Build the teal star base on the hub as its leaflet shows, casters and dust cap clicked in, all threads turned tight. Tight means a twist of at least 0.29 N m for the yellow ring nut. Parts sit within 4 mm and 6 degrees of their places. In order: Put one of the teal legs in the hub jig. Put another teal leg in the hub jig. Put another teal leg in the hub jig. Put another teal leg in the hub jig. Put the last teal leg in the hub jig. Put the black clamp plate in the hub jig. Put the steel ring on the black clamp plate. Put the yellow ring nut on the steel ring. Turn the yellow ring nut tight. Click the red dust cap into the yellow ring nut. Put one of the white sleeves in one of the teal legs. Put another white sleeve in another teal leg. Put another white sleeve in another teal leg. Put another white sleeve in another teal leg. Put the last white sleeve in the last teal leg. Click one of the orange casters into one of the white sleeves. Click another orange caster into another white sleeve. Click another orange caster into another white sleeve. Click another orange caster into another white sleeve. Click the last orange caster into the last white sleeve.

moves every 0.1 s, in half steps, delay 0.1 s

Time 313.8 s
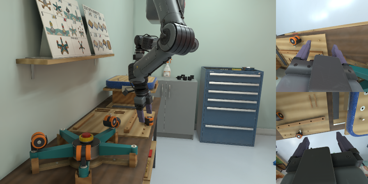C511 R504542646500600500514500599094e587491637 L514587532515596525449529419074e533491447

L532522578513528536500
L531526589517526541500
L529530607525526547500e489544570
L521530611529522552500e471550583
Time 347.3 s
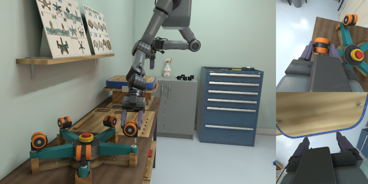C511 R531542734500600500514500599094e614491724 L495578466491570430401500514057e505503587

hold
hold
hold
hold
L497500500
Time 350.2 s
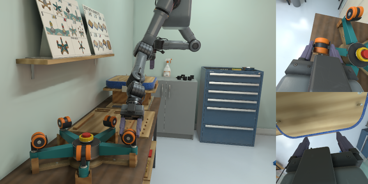C511 R531542734500600500514500599094e614491724 L494587466491570429401502515057e508504583

L503526503
L503522503503502503500
L503512503
L503502503
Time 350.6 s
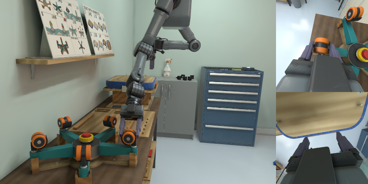C511 R531542734500600500514500599094e614491724 L494587466491569428401502515057e508504584

L501500502
hold
hold
L501498502
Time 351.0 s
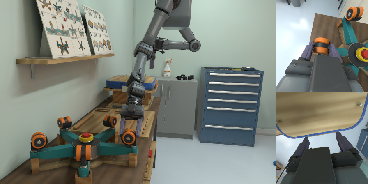C511 R531542734500600500514500599094e614491724 L494587466490570429401501515057e508504583

L501496502
L503494500
L502492499
L502492499
hold
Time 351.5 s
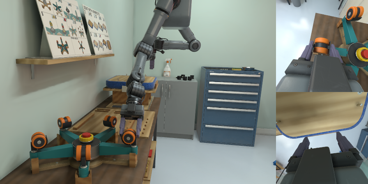C511 R531542734500600500514500599094e614491724 L494587467491570429401502515057e508504584

hold
L502494499501502502514
hold
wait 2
L501498502
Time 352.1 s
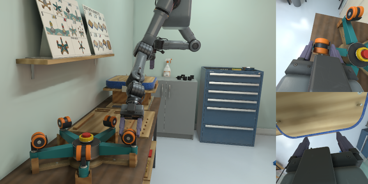C511 R531542734500600500514500599094e614491724 L494586466491570430401502515067e508504584

hold
hold
hold
L502488511
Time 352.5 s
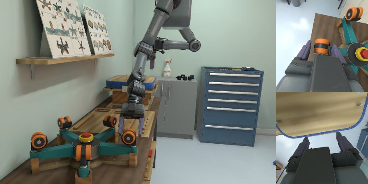C511 R531542734500600500514500599094e614491724 L494586466490571430401501515071e508504584

L504474526e488496539
L506458544e485492560
L513442555507502499500
L529436565528506499500
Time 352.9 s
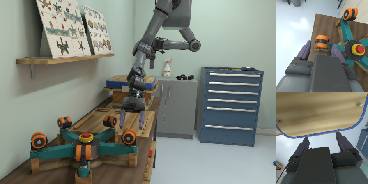C511 R531542734500600500514500599094e614491724 L495578474490571431401501516071e506503592

L544438567548510501500
L550448565558514500500e514508485
L553460562561518500500e565534450
L552468561552522500500e613548448
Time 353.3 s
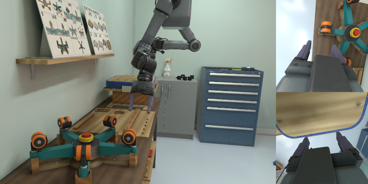C511 R531542734500600500514500599094e614491724 L505566489484591461403493524071e507502599

L556482563534528494500
L544496554509530495500
L519508528483522502500e437474562
L498514507467512505500e367444566
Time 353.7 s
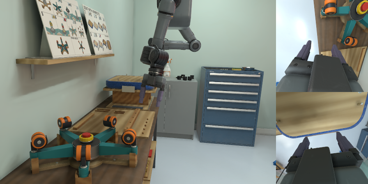C511 R532542734500600500514500599094e614491725 L515562500481596480409490541071e525509596

L493514501461508504500e356424547
L494516500464506501500e382428519
L492514499471504503500
L493508498484502503500
